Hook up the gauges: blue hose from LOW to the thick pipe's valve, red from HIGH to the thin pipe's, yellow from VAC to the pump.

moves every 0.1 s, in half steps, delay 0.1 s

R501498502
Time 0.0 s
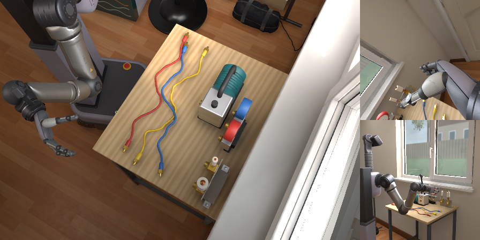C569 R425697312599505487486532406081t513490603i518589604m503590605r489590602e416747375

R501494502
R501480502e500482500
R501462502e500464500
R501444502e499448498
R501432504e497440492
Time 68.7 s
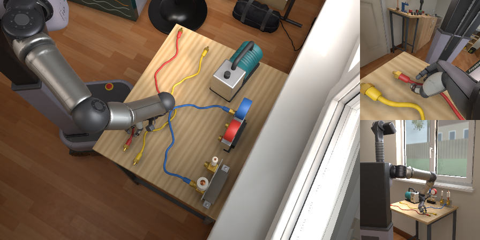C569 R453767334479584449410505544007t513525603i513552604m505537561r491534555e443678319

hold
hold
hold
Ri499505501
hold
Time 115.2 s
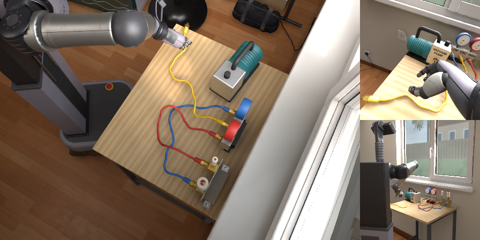C569 R503747423528584547581505442017t513519604i513561605m505536562r492534555e469654367

R488544568493460503500
R492560553494470502500
R497552534
R499534518
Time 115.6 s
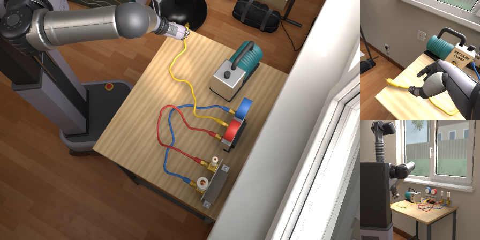C569 R500753435515586548593505463017t513519604i513561605m505536562r492534555e470658375

hold
hold
hold
hold
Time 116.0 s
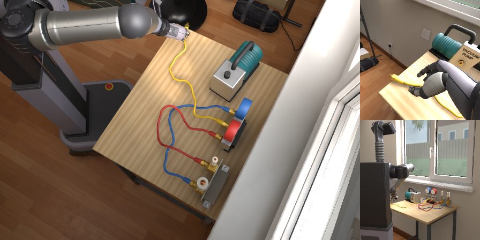C569 R500758437513587548594505465017t513519604i513561605m505536562r492534555e470662377

hold
hold
R499498498
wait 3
R507524512500494500500t500501500
R514548522500488500500t500502500i500498500
R516558528500486500500t501510498i501490498m500500498r500500498
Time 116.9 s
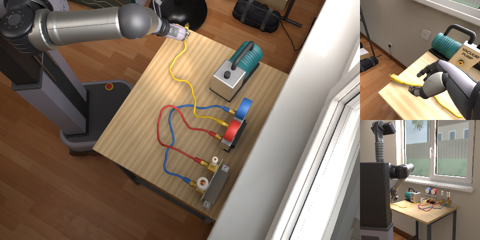C569 R500758437513586548594505466017t513519604i513561605m505536562r492534555e470662377

R515550524t500502500i500498500m501500500r499500500
R510536519502494499500t501510498i501490498m500500499r500500499
R505526513t499497501i499503501m500500501r500500501
R503514507t500506499i500495499m499500500r501500500
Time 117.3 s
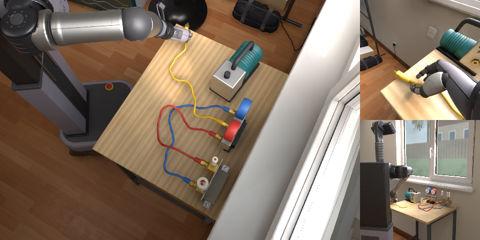C569 R503767441510586549596505472008t513525604i514555604m506536562r491534555e470670380

Rt499494501i499505501m500500501r500500501
R501502502
Ri499505501
Ri499505501
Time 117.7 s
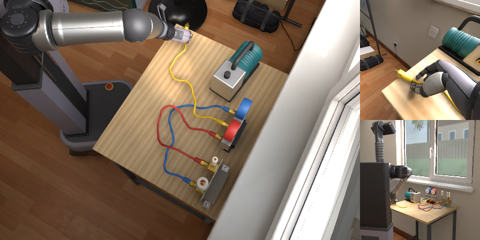C569 R504769442510586550596505473009t513524604i513554604m505536562r492534555e469672381

Ri499505501
Rt500505500i499499501
R502502504
Ri500498501
Rt500504500i500496500
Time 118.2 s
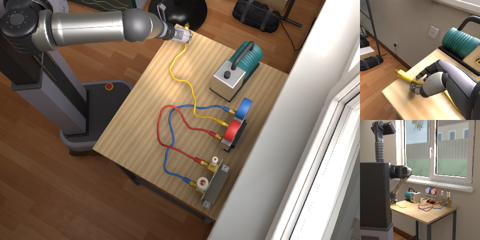C569 R504769442510586550596505472009t513523604i513554605m505536562r492534556e469672381

Rt500503500i500496500
Rt500504500i500495500
Rt500504500i501495500
Rt500504500i501495500
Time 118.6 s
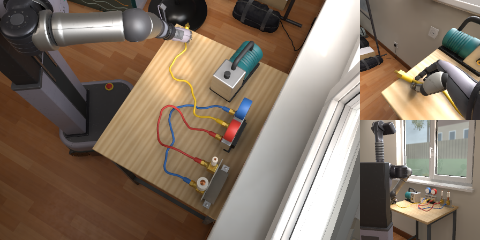C569 R504769442510586550596505472003t513528604i513550605m505536562r492534556e469672381

Rt500505500i501494500
Rt500506500i501493499
Rt500508499i501493498
Rt500509498i501492498
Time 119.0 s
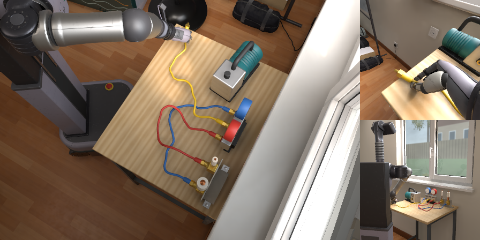C569 R504769442510586550596505472001t513528606i514546606m505536562r492534556e469672381

Rt501519493i503482493m500500498r500500498
R499500503498504501500t503527488i505473487m500500497
R500482500498514501500t503530486i506470485r500500497
R500464496501526502500m500500497
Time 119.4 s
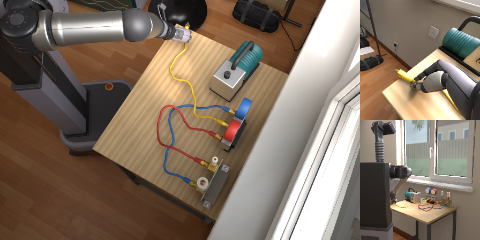C569 R504769442510586550596505472000t513529606i513546606m505536561r492534554e469672382

R501454491503538501500m500500497r500500498
R498456486503544501500t502524490i504478490r500500498
R498464479501548502500t501518494i503484494m500500497r500500498e501490502
R498472475501548502500r500500498
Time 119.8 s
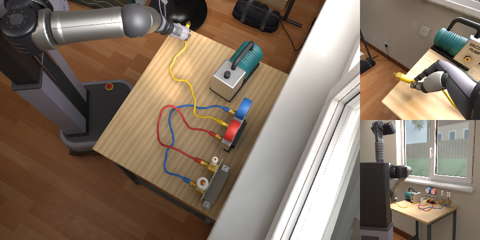C569 R504764441516586549591506458000t513529606i514545606m505536558r492534552e469668382

R501478471501548502500m500500497r500500498
R504482468503548501500r500501498
R504486468503548501500m500501498r500501498
R503488466502548499500
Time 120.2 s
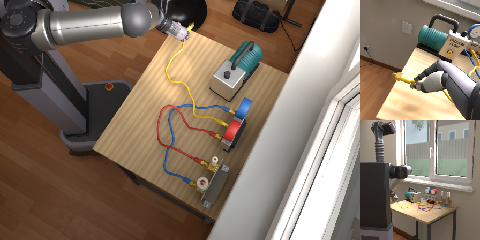C569 R505759436529586542574508433000t513528606i514545606m505537554r492534549e469667382

R503490466502548499500m500501499r500501499
R503492466502548499500r500501499
R503494466503548501500
R503496466503548501500r500501499
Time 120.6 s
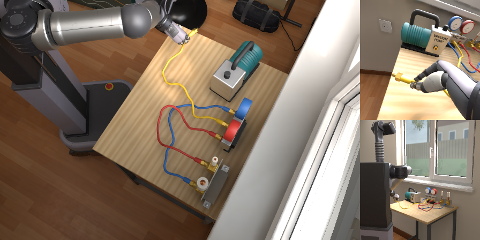C569 R506757430540585534553509415000t513528606i514545606m505538553r492535548e469668382

R505496465502548499500
R503496466502548499500
R503496466502548499500
R503496466502548499500
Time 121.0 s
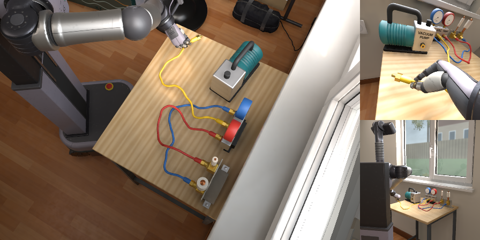C569 R507757425547585525531510405000t513528606i514545606m505538553r492536547e469670382

R506496467502548499500
R506496467502548499500
R506498467502548499500
R506498467501548497500
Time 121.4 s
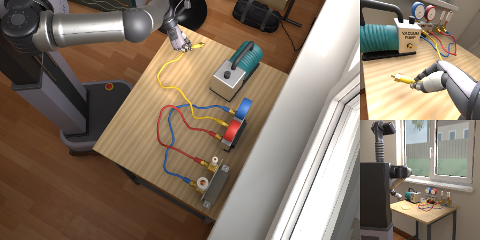C569 R509756418553584510500512401000t513528606i514545606m505538553r492536547e469673382

R507498466501548497500
R507498466501548497500
R510498467503548497500
R510500467503548497500
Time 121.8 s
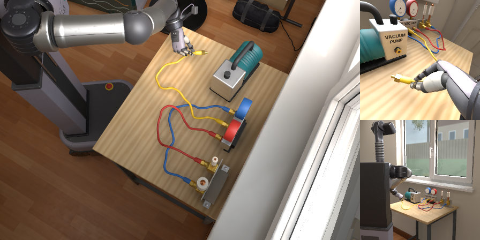C569 R510756412555584496473513404001t513528606i514545606m505538553r492536547e469675382

R513500469501548497500
R515502470501546497500
R520506470501540497500
R521510472502530499500
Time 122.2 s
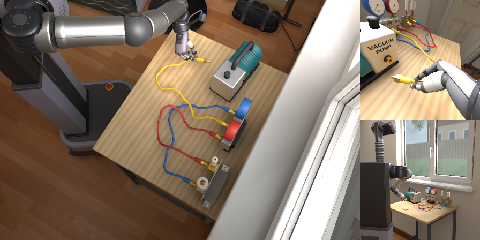C569 R512756406553583484451514414001t513528606i514545606m505538553r492536547e468678382

R516506480
R508502488500508500500
hold
hold
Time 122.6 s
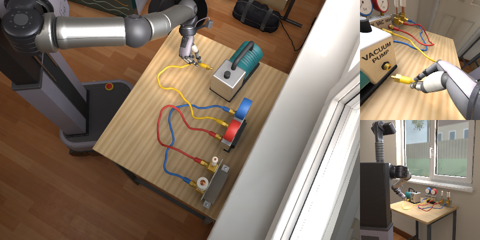C569 R515758402550583476438515423001t513528606i514545606m505538553r492536547e468681383

R498498501
hold
R497494497500508500500
R496488491500522500500
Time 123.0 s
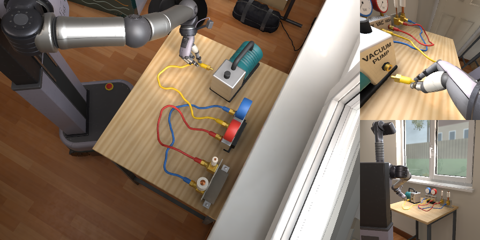C569 R515758401550583476438515423001t513528606i514545606m505538553r492536547e468681383

R496486486500526500500
hold
hold
hold
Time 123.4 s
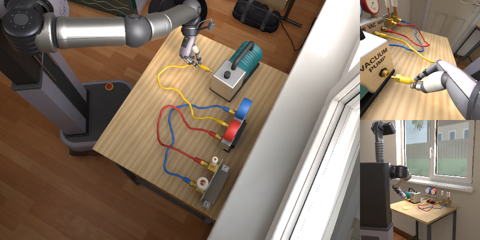C569 R515757400548583471430515430001t513528606i514545606m505538553r492536547e467681383

hold
R502498499
R505496496
R506496493
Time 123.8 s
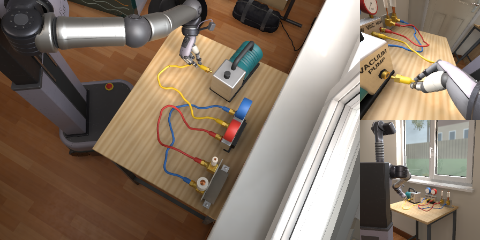C569 R515756399547583470429515431001t513528606i514545606m505538553r492536547e467681383

R508496492
R508498492
R508498494
R507498495
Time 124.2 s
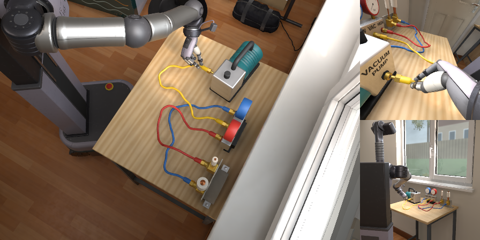C569 R516756398547583470429515431001t513528606i514545606m505538553r492536547e467681383

R507498495499500498500
R506500499494498492500
R506502504487494484500
R509506505480492478500t501519493i503483493
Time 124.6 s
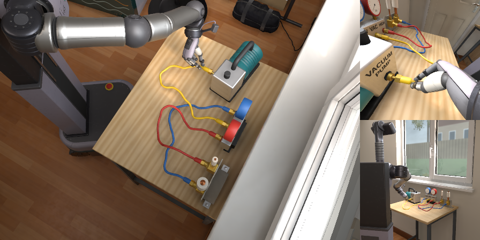C569 R518756397548582469429516431000t513528606i514545606m505538553r492536547e467682384

R510506504479492476500t502522492i504480492
R511506500478492474500t502524490i504478490
R509502496479492476500t503527489i505475488
R508502494484494483500t503529488i506473487
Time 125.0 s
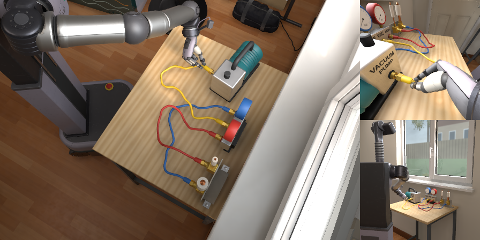C569 R519757398557574464434516427000t513529606i514545606m505538553r492536547e466684388

Rt503531486i506471485
hold
R506498493498500496500
hold
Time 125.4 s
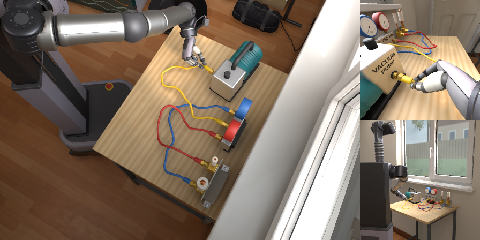C569 R519757398565565461438515423000t513528606i514545606m505538553r492536547e465685390

hold
hold
R512500488t505541477i508463475
R517500484t506544473i510460471
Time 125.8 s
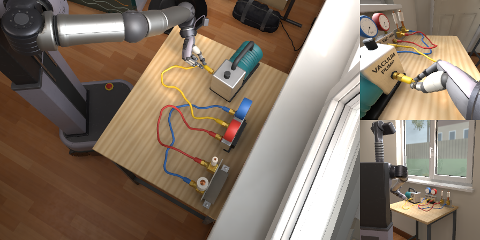C569 R519757398565565461438516423000t513528606i514545606m505538553r492536547e465685390

R520502481i510460470
R522500480t506544472i510459470
R524500479
R526500478t506543474i510459471
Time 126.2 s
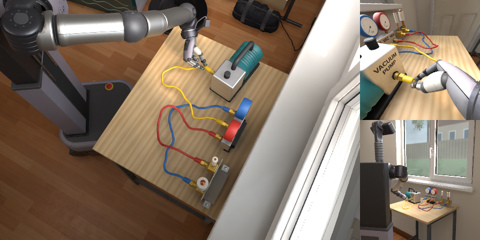C569 R520757398565565461438516423000t513530606i513546606m505538553r492536547e465686390

R524500479499502498500t506542475
Rt506542473
Rt506543473i510458470
hold
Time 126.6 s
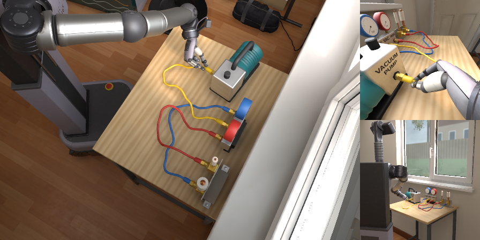C569 R521757397565565461438516423000t513530605i513547606m505538553r492536547e465686390

hold
R512500486t505539477i509461474
R508498492t504537480i508463477
R501498497t504535481i508465479
R498498501t504534483i507466481
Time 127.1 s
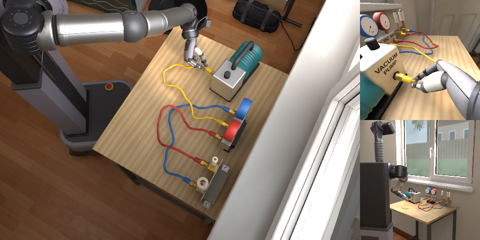C569 R521757397565565461438516423000t513530605i513547606m505538553r492536547e465686390

R495498504t504533484i507467482
R495498504t504532484i507468482
Rt503532485i506469483
Rt503529487i506472486
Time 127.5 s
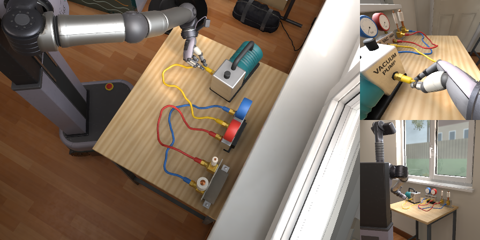C569 R520757398565565460437516424000t513530606i513546606m505538553r492536547e465686390

R497498503t502521492i504479491
Rt501517494i503483493
hold
Rt501520493i503480492
Rt501517494i503483493r500500501
Rt500506497i500494497m500499504r500499504
Rt499494499i499508499m500498507
Rt500489499i500513499m500499506r500498506
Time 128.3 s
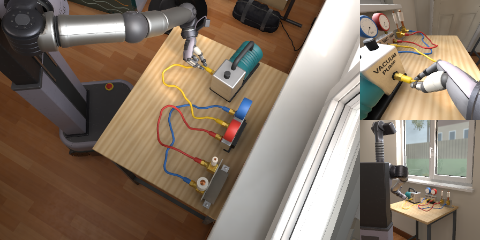C569 R520757398565565460437516424000t513530606i513547606m505538553r492536547e465686390

Rt500488499i500513499r500498506
Rt500492500m500500502r500499504
Rt500497500i499503500m500500502r500500502
Ri499500500m500500503
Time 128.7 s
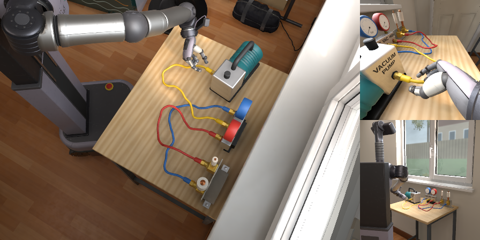C569 R520757398565565460438516424017t513519604i513560605m505536560r492534555e465686390

R496486502501494502500
R491462504502486506500i500499500
R488442503505474511500
R487438501507466517500
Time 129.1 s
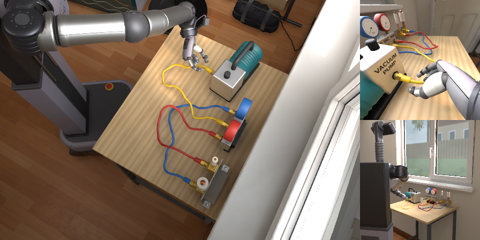C569 R520755399566565462440516422018t513518604i512561605m505536562r492534555e466683389

R489442500508460518500
R494446501507458521500
R498446501505458522500e507440445
R503446501503458523500e503448446
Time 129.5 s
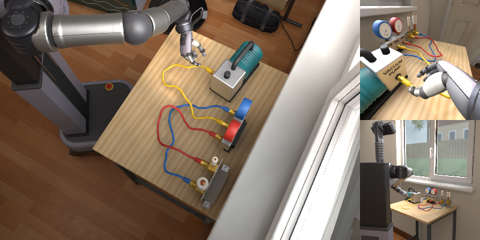C569 R518746399565573479456514411017t513518604i513560605m505536562r492534555e470670378

R506448499503458523500
R513450499502458521500
R516450497500458522500
R523452497499458522500
